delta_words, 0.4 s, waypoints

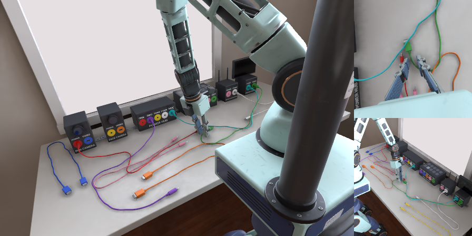R 64 499 739, 19 97 17, 70 -1 -71, 26. Base. Camera 1303, -5 50 87, 100 10 0

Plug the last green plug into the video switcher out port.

R right 26 up 1 away 33 ccw 1 B500500500
